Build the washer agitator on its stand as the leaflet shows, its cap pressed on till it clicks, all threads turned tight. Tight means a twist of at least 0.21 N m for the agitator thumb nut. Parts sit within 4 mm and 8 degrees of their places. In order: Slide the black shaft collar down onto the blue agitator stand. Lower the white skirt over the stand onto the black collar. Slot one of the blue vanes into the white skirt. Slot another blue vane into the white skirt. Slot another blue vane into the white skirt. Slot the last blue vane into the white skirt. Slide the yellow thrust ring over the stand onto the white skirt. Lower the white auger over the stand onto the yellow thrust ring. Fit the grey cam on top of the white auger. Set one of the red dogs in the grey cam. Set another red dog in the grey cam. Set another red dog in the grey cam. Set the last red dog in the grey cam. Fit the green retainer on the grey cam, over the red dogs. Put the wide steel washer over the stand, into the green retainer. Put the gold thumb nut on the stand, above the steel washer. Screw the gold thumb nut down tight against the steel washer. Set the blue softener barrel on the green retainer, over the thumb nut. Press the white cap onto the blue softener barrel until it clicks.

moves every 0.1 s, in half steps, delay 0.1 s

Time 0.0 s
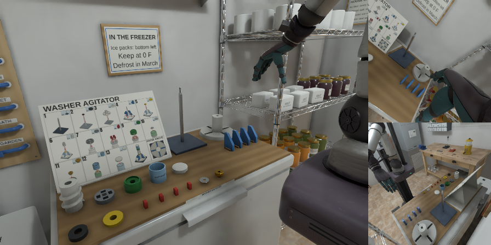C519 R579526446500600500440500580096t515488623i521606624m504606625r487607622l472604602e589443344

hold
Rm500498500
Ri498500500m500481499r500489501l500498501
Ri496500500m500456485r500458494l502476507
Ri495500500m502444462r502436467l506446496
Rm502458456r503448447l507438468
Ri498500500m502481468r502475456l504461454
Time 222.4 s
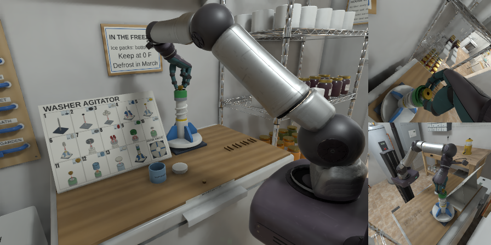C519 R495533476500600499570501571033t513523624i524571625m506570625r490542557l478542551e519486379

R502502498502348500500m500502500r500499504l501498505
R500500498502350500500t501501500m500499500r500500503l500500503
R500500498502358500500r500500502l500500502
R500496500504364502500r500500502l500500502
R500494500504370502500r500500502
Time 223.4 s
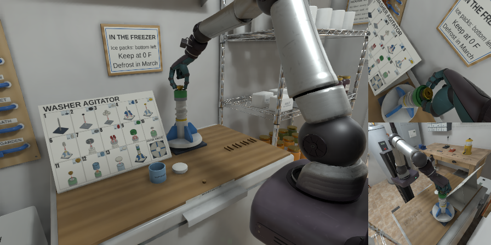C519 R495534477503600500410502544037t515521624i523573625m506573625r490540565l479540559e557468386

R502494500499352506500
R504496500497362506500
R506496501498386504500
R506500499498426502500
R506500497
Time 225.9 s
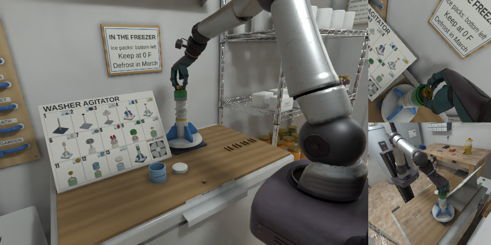C519 R496534477501600499432502573019t513530623i523566625m506562624r490540562l479539556e556467383

R498496498502626500500r500500497
R498496498504634500500r500501497l500500498e381536449
R498496498504642498500
R498496498504650496500t506526490r500501498l500500498
R498496498504652496500
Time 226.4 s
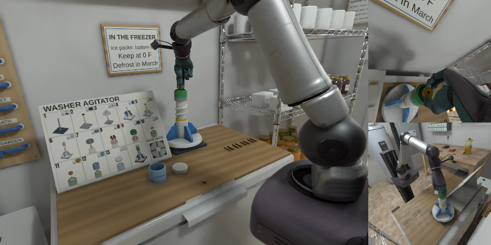C519 R496534476499600498513502599019t513530624i524565625m506562624r490540558l479540553e538470371

R498496500502652496500
R498496500502648496500t507527490r499501499l500501499
R498496500502620496500
R500498498502578498500
R500496498500538498500t510527490r500501499l500501499
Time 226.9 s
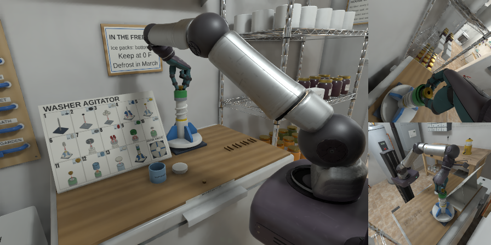C519 R495534476500600500588500547019t511530624i524565624m506562625r490542557l478541551e517490382

hold
hold
hold
hold
R502494502t504514496i498494498m500494497
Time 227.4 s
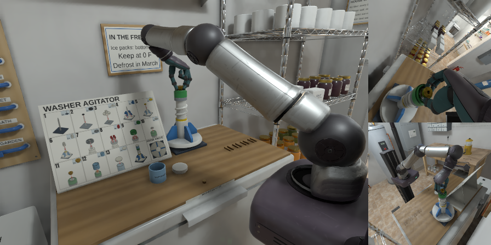C519 R495534476501600499593500538019t513530624i524565625m506562625r490542556l478542551e516495388

R502492502500492500500t499500500i500499500m500499500
R502490502500460500500t500498500i500502500m500502500
R502492502502420502500t501496500i501504500m500504500
R502494500500384502500t502493500i500509500m500509500r500499502l500499501
R502498498500362500500t502493500i500507501m500509500r500497503l501498505
R502500496500352500500t502496500i499502500r500499506l500499504
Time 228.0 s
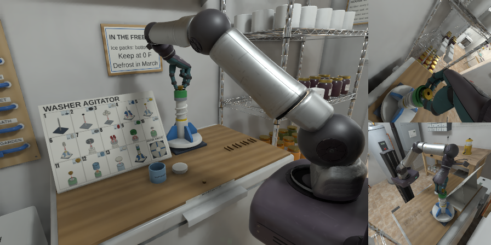C519 R495533477500600499576501565029t513524624i525570625m506567625r490542556l478542551e519486379

R502500498502348500500t501499500i499499500m500502500r500499504l501498504
R500500498502352500500r500500503l500499504
R500498498504358502500t500501500r500500502l501499504
R500496498504366502500r500500502
R502494500504370502500r500500502
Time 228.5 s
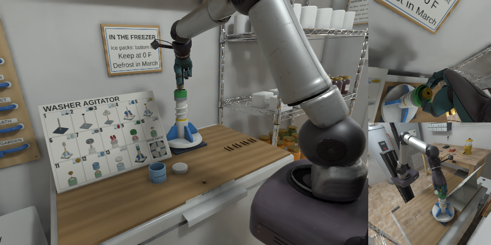C519 R495534476501600498488502599037t515520624i523572625m506573625r490540562l478539558e541468372

R502494500504370502500r500500502l500500501
R500494502502364504500r500500502
R500494502500356504500r500500502
R500494502499350506500
R500494502499346506500
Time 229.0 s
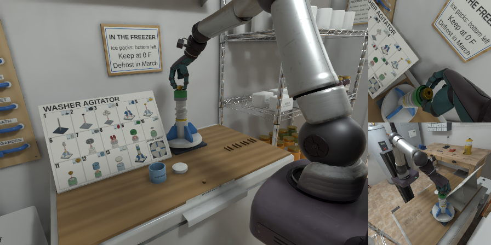C519 R495534476502600500415502553037t515521624i523572625m506573625r490540565l479539559e557468386

R502494500497352506500
R504494500498362504500
R506498499498386504500
R506500499498426502500
R506500497
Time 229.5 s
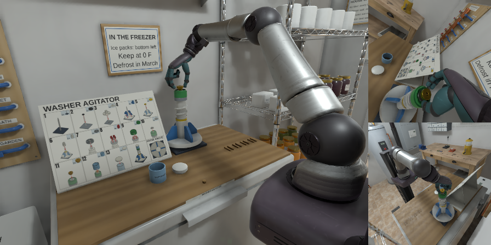C519 R494533477500600501408501462037t515521624i523572625m506573625r490540566l479539560e557486411

R504498496498486500500
hold
hold
hold
R502502498t500504500i500496500m500495500
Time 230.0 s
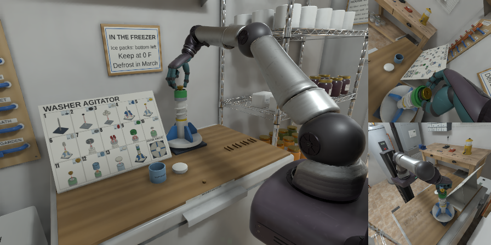C519 R495533477500600500415500447037t515521624i523572625m506573625r490540566l479539560e555493416

R502502498
R502504498t500504500m500495500
R502502498500502500500t500504500i500496500m500495500
R502502498m500495500
R502500498500508500500t500503500i500496500m500495500
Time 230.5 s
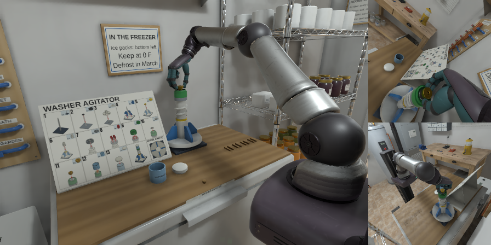C519 R495534477500600500415500447027t515525624i523568625m506567625r490540566l479539560e555493416

R502500498500540500500t500499500i500501500m500495500e516450462
R502500498500576500500t500501500i501500500m500499500
R504498496502612500500t501512497i499495499m500496498r500500498l500500499
R504498496502634500500t502523493i499489497m500492495r500500497l501500497
R505498494502646500500t504528490i498487496m500488494
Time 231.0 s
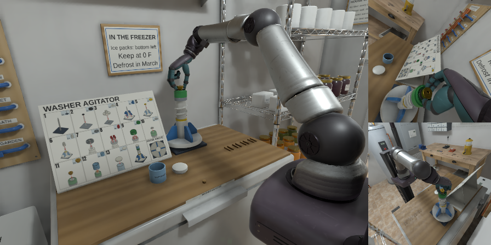C519 R495534477501600500403501476023t514527624i524566625m506563625r490540566l479539559e558482408

R505498494502652500500r500500497l501501497
R503496494502646500500i498487496m499488495r500500497l501501497
R503496494504638502500t506526491
R501498494504630500500r500500497l500500498
R501498494504626500500l500500498
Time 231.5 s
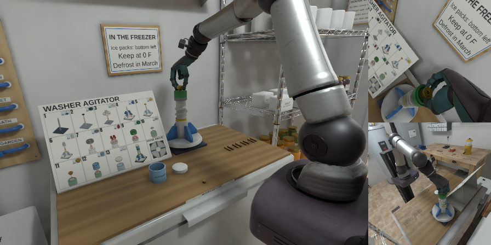C519 R496534477501600499426502567019t513529624i524565625m506562624r490540561l479540555e556467383

R498496496502626500500r500501497l500500498e398516436
R498496496502634500500
R496496496502642498500
R496496498504650496500r499501499l500501499
R496496498504652496500
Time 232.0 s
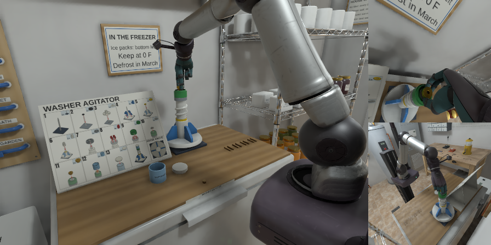C519 R496534476499600498513502599019t514529624i524565625m506561624r490541558l479540552e532473371

R496496498504650496500
R496496498502646498500t507527490r500501499l500501499
R498496498500620498500
R498498500500578498500
R500496500500540498500
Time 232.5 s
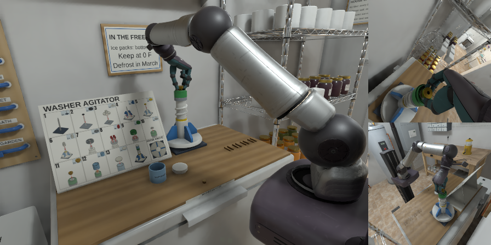C519 R496534476500600500585501553019t513529624i524564625m506562625r490542556l478541551e517490382

R500496500
hold
hold
hold
R500494502t504514496i499493498m500494498
R500492502500492500500t499500500i500499500m500499500
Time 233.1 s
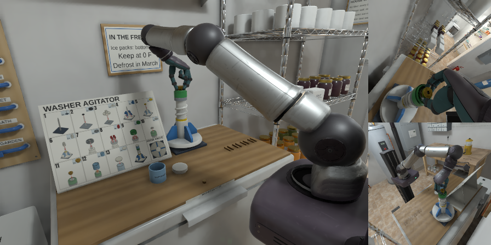C519 R495534476500600500593500537019t513529624i524564625m506562625r490542556l478542551e516495388

R500490502500458500500t500498500i500502500m500502500
R502492502500418500500t500496500i500504500m500504500
R502494498500384500500t502494500i500509500m500509500r500499502l500499501
R504498496500362500500t503494500i500507500m500510499l501497503
R502500496500352500500t502496500i500504500m500507500r500499506l500498505
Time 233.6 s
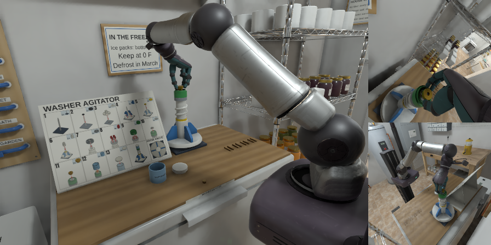C519 R495533477500600499570500571032t513523624i524571625m506569625r490541557l478541551e519486379

R500500498500348500500t501499500m500502500r500499504
R500500498502352502500l500500502
R500498498502358502500r500500502l501500502
R500496500504364502500r500500502
R500494500504368502500r500500502
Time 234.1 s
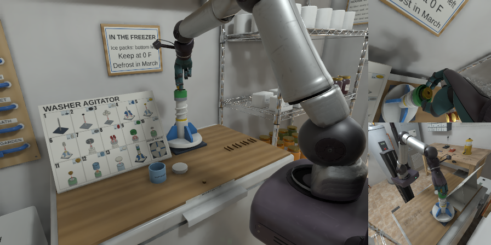C519 R496534476501600498480502598037t515521624i524573625m506573625r490540562l478539557e541468372

R500494502504370504500r500500502l500500502
R500494502502364504500r500500502
R500492502502356504500r500500502l500500502
R500492502500350504500
R500494500499348506500
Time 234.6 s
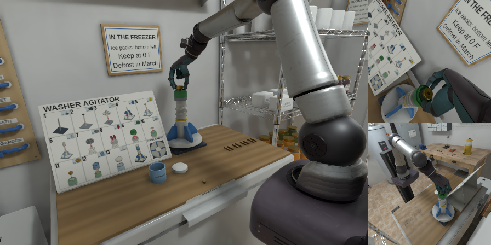C519 R495534477502600500410502544037t515521624i524573625m506573625r490540565l478539559e557468386

R502494500497354506500
R504496500497362506500
R506498499498386504500
R506500499498424502500
R506500497
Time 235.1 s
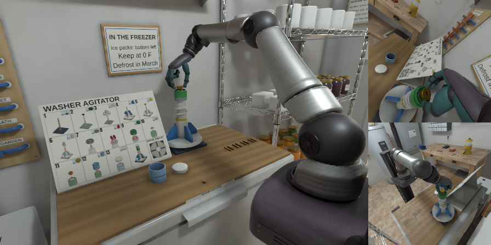C519 R494533477500600501410500457037t515521624i524573625m506573625r490540566l478539560e557486411

hold
hold
hold
hold
hold
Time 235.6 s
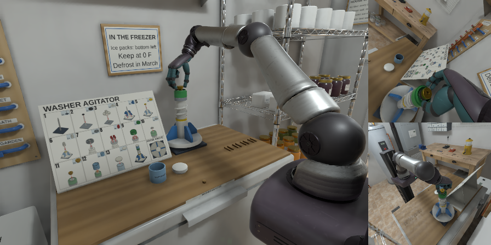C519 R495533477500600500415500447037t515521624i524573625m506573625r490540566l478539560e555492416

R502500498t500504500i500496500m501496500
R502502498
R502504498500502500500t500504500i500496500m500495500
Rt500504500i500496500m500495500
Ri500496500m500495500
R500500498500508500500t500504500i500496500m500495500
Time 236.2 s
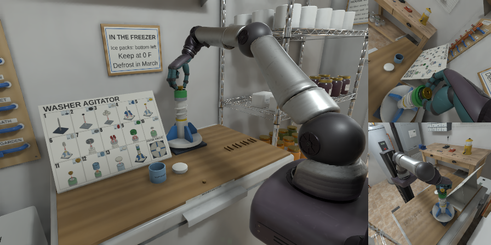C519 R495534477500600500415500447028t515525624i524568625m506567625r490540566l478539560e555492416

R502498498500540500500t500504500i500498500m500495500e514450461
R502498498500576500500t500499500i500501500m500495500
R504498496502612500500t501506498i499497499m500498499
R504498496502634500500t502518495i499492498m499494497r500500497l500500498
R504500496502646500500t504529490i498487496m499489494l501500497
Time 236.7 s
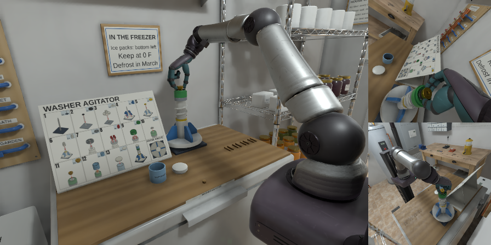C519 R495534477500600500403500476023t514526624i524566625m507562626r490540566l478539560e558482408

R505498494502650500500t505528490i498487496m499488494r500500497
R503498494502646500500t506528490i498486496m500488494r500500497l501501497
R503498494502638500500r500500497
R501498494502630500500l500500498
R501498494504628500500r500500497l500500498
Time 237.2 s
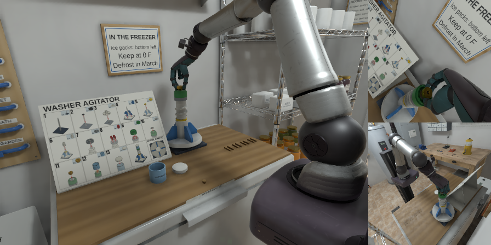C519 R496534477501600499425502567019t513529624i524565625m507562625r490540561l479540555e556467383

R498498496504628500500
R498498496504634498500m499487495r500501497l500501498e381536449
R496498496502640498500
R496496498502648498500
R496496498502652496500m499488495r499501499l500501499
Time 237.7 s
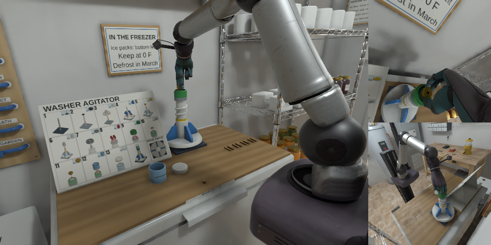C519 R496534476500600498503502600019t514529624i524565625m507562625r490541558l479540553e538470371

R496496498502652496500
R496496498502648496500
R496498498502620496500t507528489r500501499l500501499
R498498498502578498500
R500498498500538498500
